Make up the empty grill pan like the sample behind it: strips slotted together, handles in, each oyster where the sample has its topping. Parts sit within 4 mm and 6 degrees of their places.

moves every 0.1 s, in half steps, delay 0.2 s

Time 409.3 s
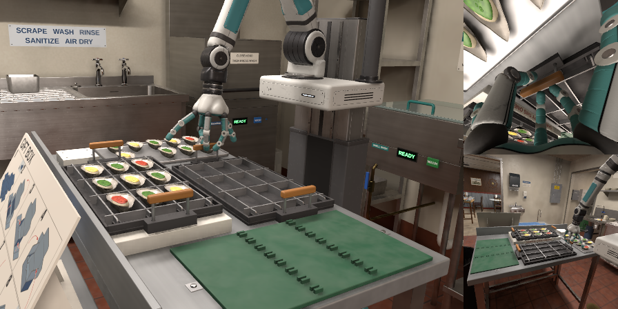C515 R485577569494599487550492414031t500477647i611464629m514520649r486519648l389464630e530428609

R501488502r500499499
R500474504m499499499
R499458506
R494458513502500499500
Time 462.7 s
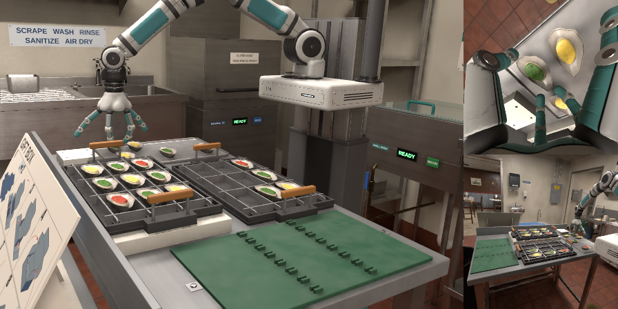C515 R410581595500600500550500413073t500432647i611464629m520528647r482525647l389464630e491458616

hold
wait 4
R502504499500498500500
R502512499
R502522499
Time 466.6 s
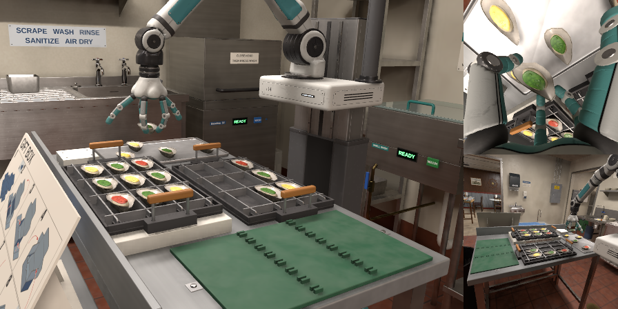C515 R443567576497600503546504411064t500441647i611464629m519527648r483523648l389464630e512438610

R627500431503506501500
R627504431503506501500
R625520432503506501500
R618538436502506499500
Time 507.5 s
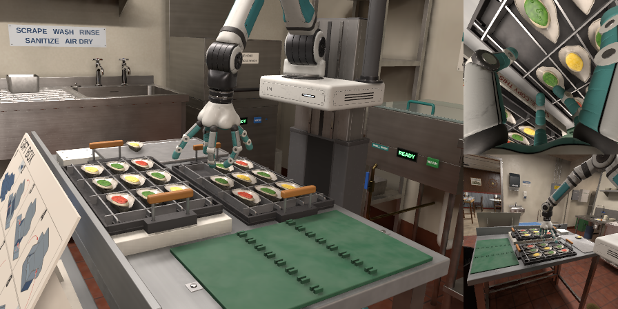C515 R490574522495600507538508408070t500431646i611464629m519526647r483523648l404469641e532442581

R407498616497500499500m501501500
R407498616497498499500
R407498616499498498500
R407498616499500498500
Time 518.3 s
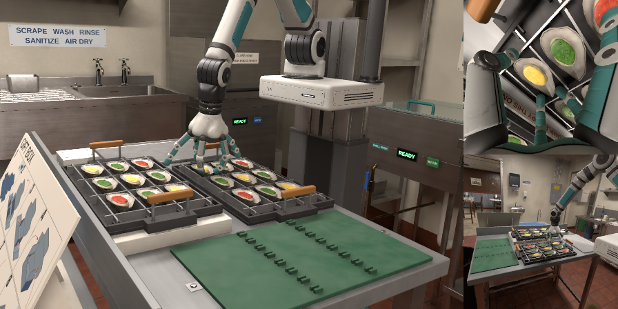C515 R484583537493599507538509408074t500432647i611464629m521530647r482525647l404469641e527443584

R501426544499496498500
R500424575496496498500
R497424605495496496500
R496426627497494495500
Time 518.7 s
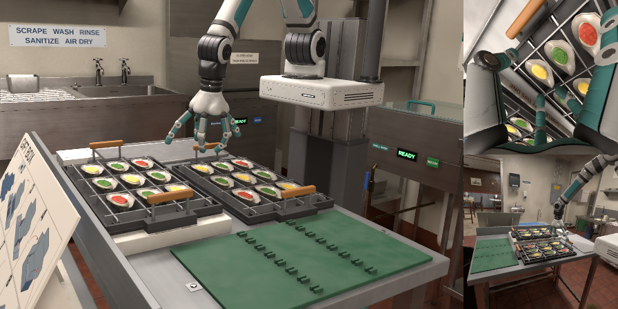C515 R485568543493600506540508409074t500432647i611464629m521530647r482525647l404469641e532434593

R498432638497492495500
R498450638497492495500
R498470630499492494500
R497488610499494494500
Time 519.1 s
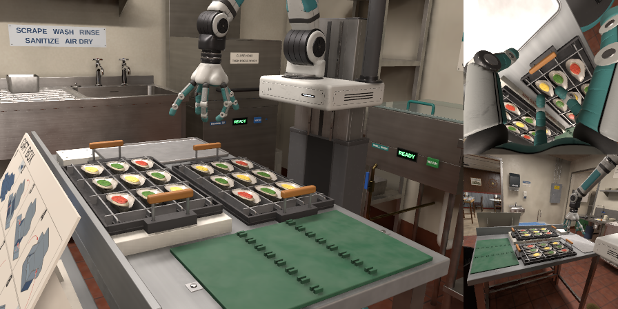C515 R485553570496600502545503411074t500432647i611464629m521530647r482525647l404469641e542422615

R498498584500494496500
R499506552
R500510526
R499506510500500500500
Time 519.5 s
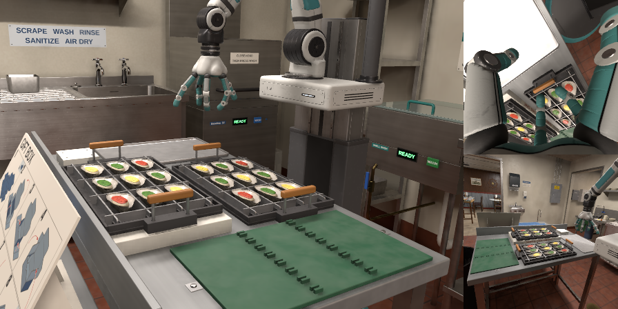C515 R485551591500600500549500413074t500432647i611464629m521530647r482525647l404469641e549418627

hold
hold
R501500502
hold
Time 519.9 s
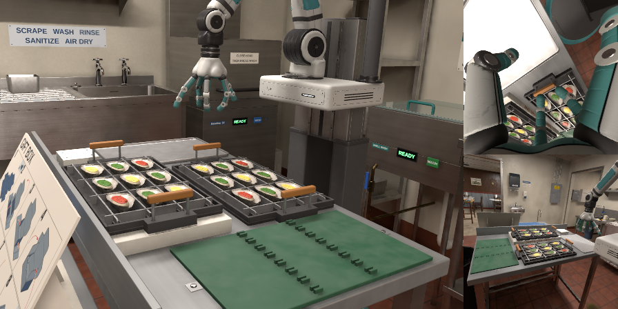C515 R485552593500600500549500413074t500432647i611464629m521530647r482525647l404469641e549418627

hold
hold
hold
hold
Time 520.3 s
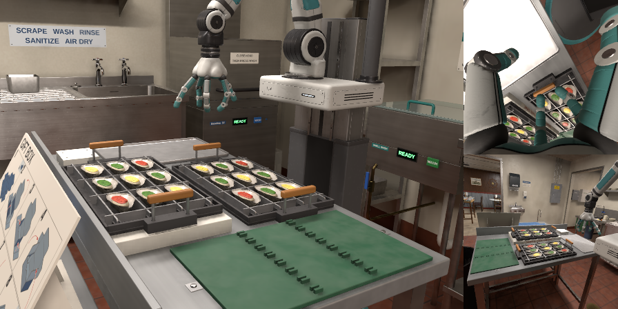C515 R485552593500600500549500413074t500432647i611464629m521530647r482525647l404469641e549418627

hold
hold
hold
hold
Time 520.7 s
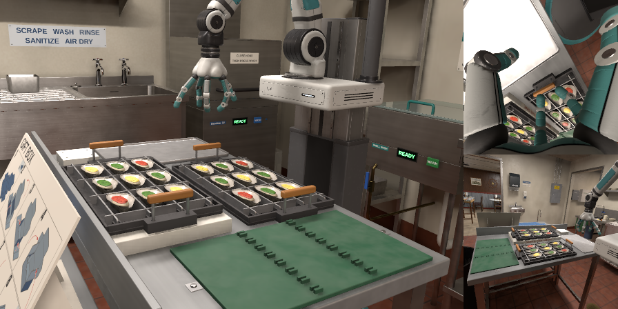C515 R485552593500600500549500413074t500432647i611464629m521530647r482525647l404469641e549418627

done
